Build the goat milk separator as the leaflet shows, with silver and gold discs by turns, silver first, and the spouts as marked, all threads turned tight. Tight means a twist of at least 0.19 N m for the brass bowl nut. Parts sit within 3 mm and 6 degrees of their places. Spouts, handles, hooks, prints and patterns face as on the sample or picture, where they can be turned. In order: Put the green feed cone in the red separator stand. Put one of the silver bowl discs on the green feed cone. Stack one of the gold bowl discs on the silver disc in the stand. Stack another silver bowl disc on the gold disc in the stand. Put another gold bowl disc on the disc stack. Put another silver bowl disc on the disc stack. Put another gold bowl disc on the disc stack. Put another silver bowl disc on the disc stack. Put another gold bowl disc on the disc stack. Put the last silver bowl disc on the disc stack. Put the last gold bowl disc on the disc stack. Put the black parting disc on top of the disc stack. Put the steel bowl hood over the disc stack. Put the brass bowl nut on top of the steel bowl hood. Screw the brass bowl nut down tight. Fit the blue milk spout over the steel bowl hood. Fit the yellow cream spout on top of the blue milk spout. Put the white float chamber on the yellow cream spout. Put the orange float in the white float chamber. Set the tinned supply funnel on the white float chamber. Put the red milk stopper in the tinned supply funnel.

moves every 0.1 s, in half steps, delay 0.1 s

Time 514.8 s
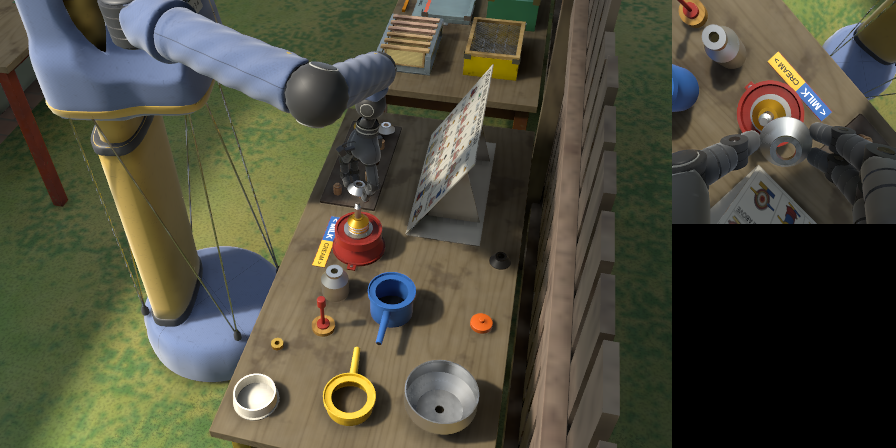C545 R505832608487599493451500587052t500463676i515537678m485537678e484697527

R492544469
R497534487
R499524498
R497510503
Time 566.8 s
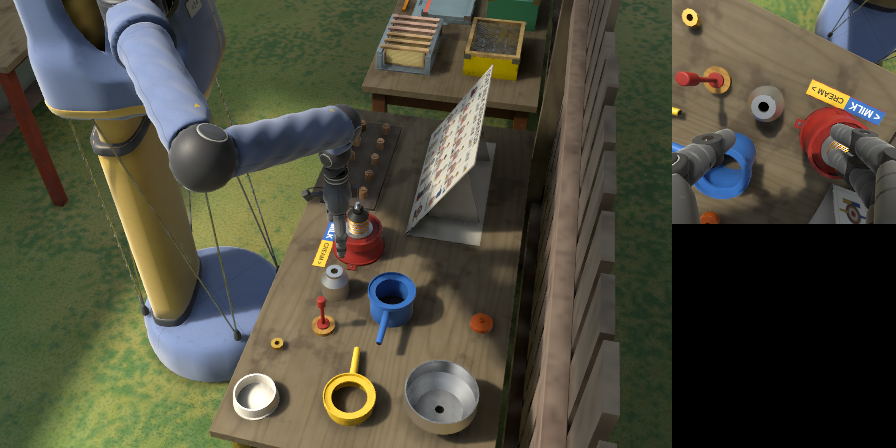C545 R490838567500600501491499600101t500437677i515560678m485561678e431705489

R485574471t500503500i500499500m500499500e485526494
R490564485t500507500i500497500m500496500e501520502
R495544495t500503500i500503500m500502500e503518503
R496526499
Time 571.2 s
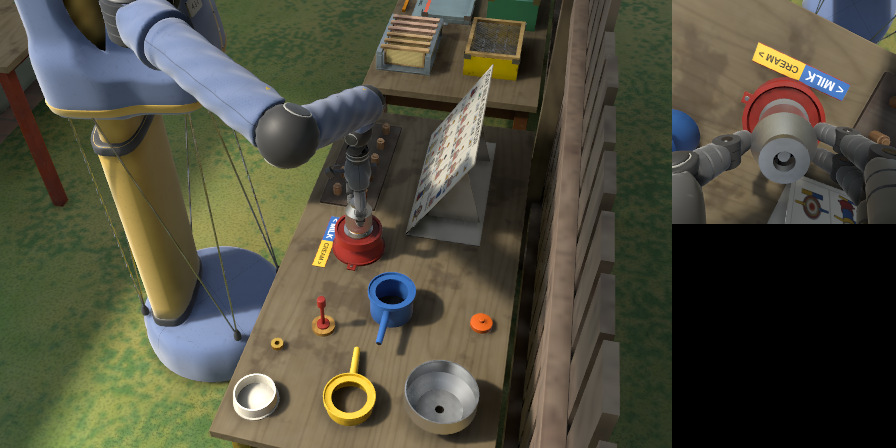C545 R504846602499600500491500600065t500454676i515541678m485543678e470710513

hold
R498496499
hold
hold
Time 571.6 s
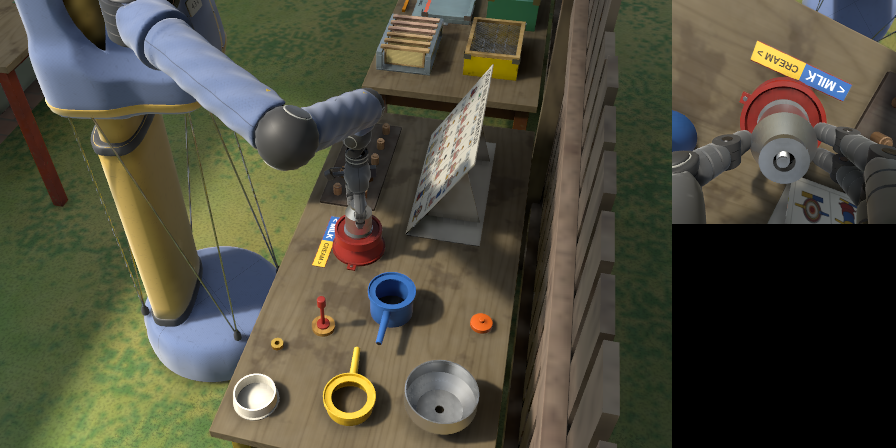C545 R504846602500600500491500600065t500454676i515541678m485543678e470710513

hold
R497498503501500498500
R495500503502500499500
R496504501
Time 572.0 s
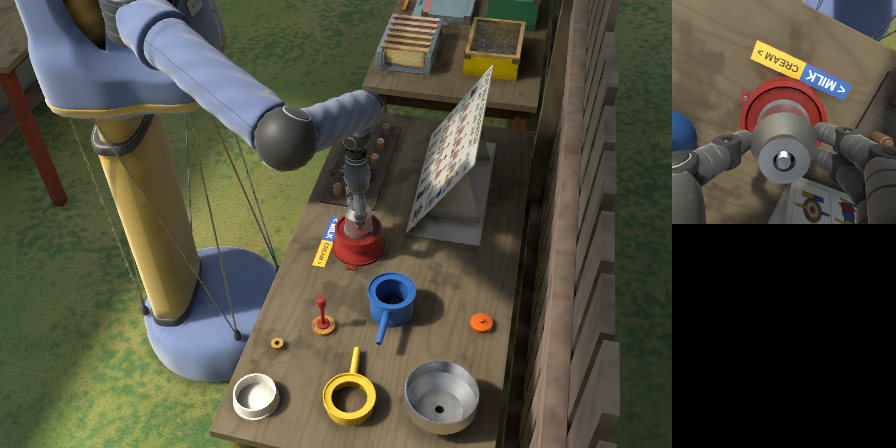C545 R504847602500600501491499600065t500454676i515541678m485543678e469711512

R498504501
hold
R497496503
R498496501
R498498501
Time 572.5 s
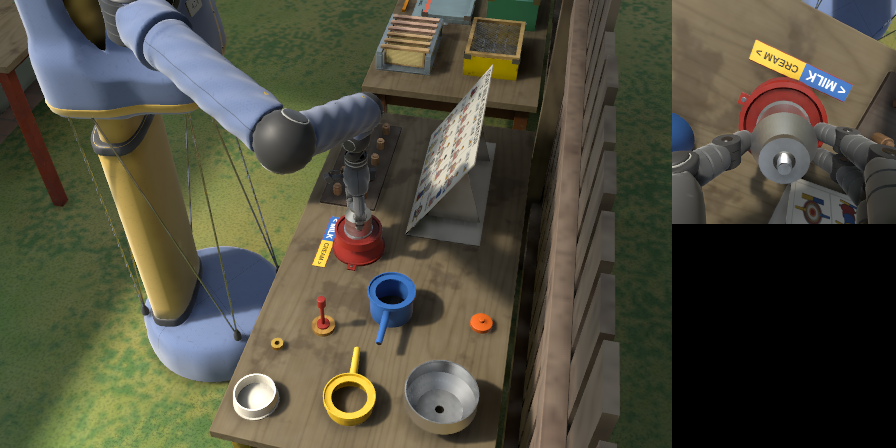C545 R503848602500600502491498600065t500454676i515541678m485543678e468711512

R498500501
hold
hold
hold
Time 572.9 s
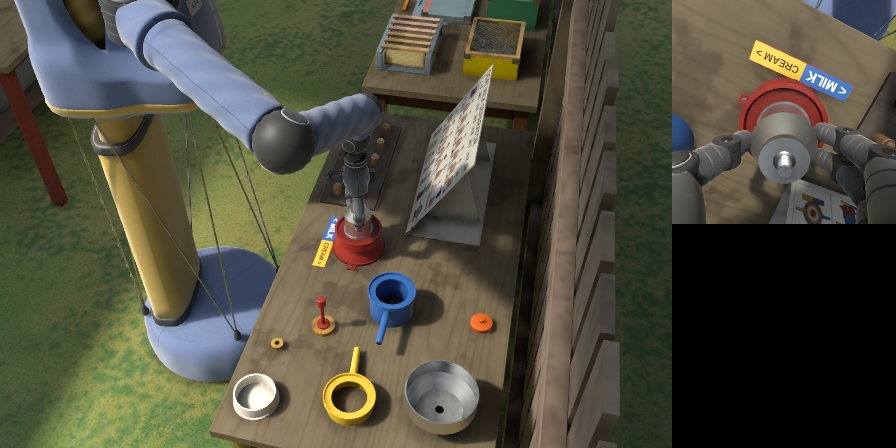C545 R503848602500600502491498600065t500454676i515541678m485543678e468712512

R499496504t500510499i500492499m500491499
Rt500499500i500499500m500499500
Rt500499500i500502500m500502500
Rt500498500i500503500m500503500
Rt500497500i500504500m500504500
Rt500493500i500510500m500508500
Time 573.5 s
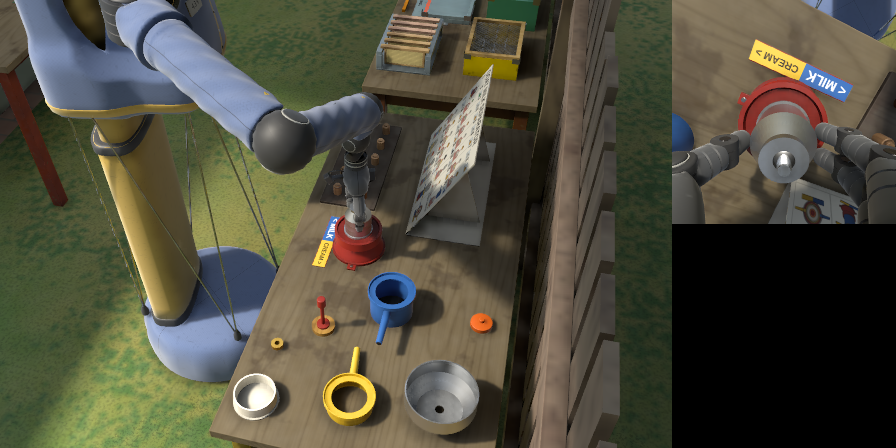C545 R503848602500600502491498600071t500451676i515544678m485546678e469712512

Rt500488500i500513500m500512500
Rt500492500m500510500
hold
hold
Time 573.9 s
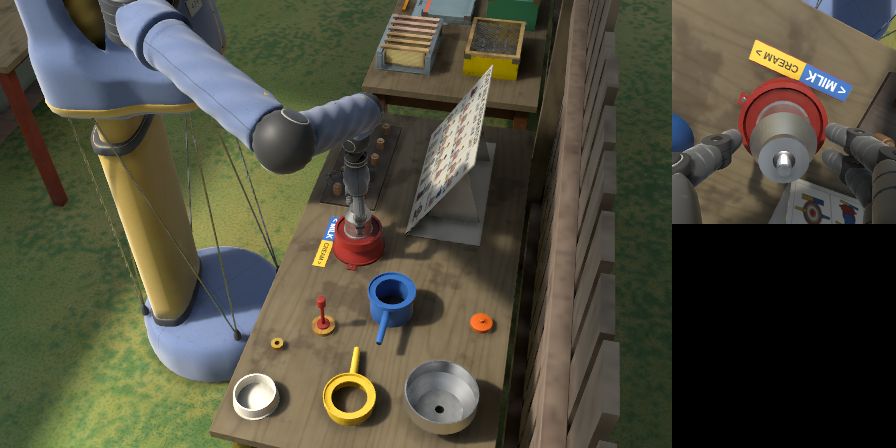C545 R503848602500600502491498600093t500442676i515557678m485557678e469712512

hold
hold
R498482501t500509500i500491500m500491500
R498464499500498500500t500513500i500488500m500488500
R492440492500488500500t500512500i500488500m500488500
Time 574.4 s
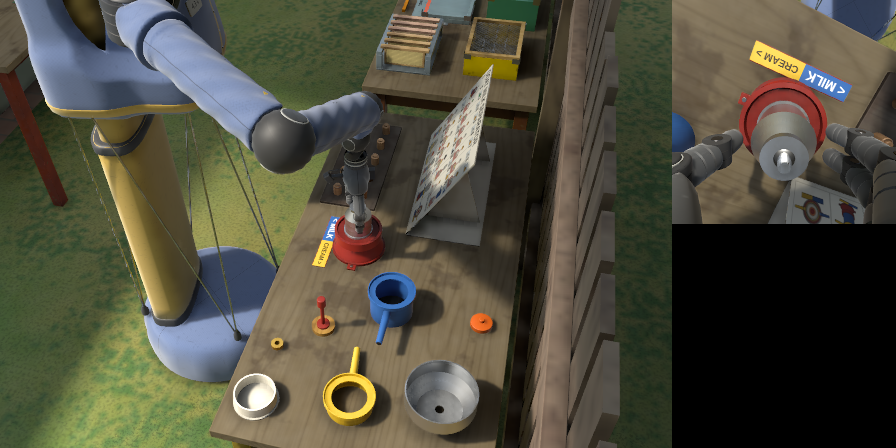C545 R503845602500600502491498600080t500448676i515551678m485551678e468710511

R482426481500478500500t500512500i500488500m500488500e467452470
R472428459500468500500t500511500i500489500m500488500
R459442439499458502500t500505500i500496500m500496500
R449464420498454501500t500502500i500498500m500498500
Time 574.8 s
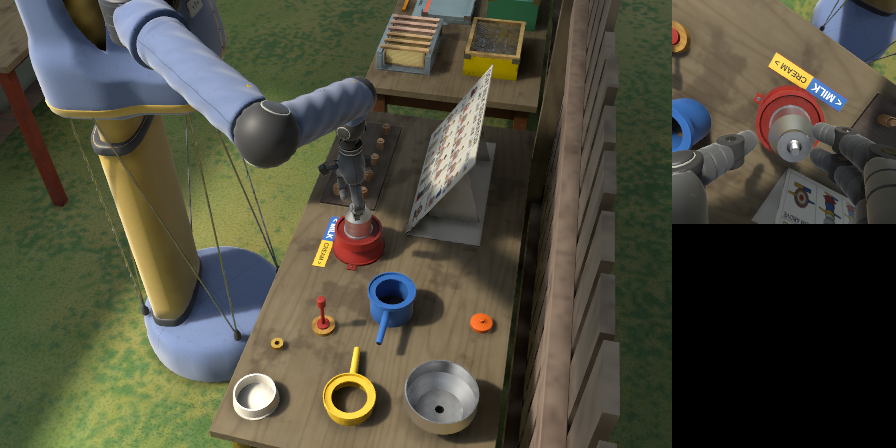C545 R498832594500600502469498595055t500461677i515539678m485538678e457701503

R443484412498452499500t500503500i500497500m500497500
R440500407498452501500t500511498i500491499m500491499e386498438
R439508406499450502500t500502500i500498500m500498500e387500444
R440514409498450499500t500509498i500493499m500493499e386504448
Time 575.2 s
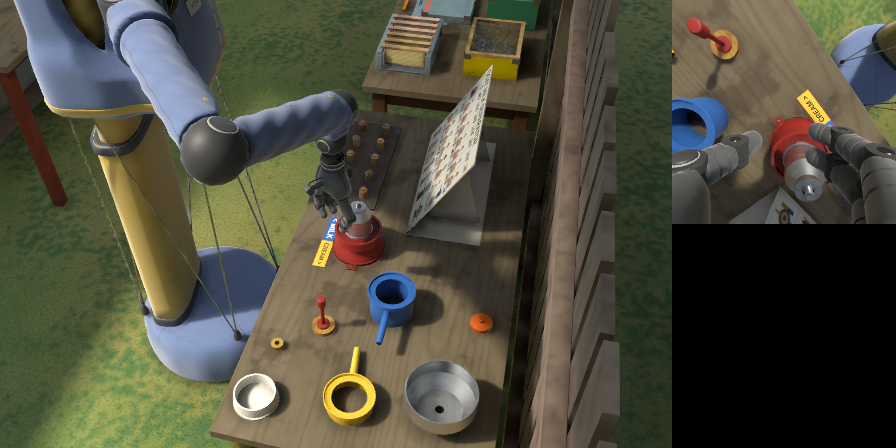C545 R486831574500600502438499579044t500467676i515534678m485534678e435700491

R440520409498450499500t500496501i500502500m500502500e374518453
R444516410498452499500e380510461
R440524409498452501500
R441528411498452499500
